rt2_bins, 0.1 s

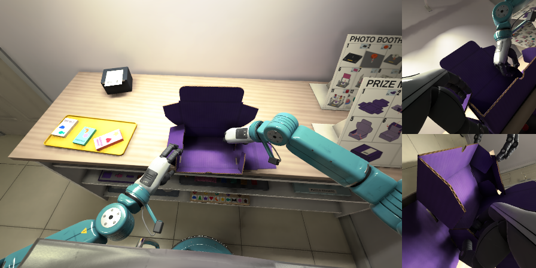R 514 -94 28, 45 -8 -89, 6 100 -6, 0, tips 17 36 107, 20 50 108, 6 45 61. L 385 109 71, 66 -27 -70, -65 27 -71, 67, tips 15 -6 124, 21 -88 125, 4 -88 125. Base. Head 5 54. Camera 151 6 564, 58 5 -81, 8 -100 0

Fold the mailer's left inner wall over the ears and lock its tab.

0 128 128 128 128 128 128 255 128 128 128 128 128 128 128 128 128 123 125 125 127 125 117 79 128 128 128 128 128 128 128 128 128 128 128 128 128 128
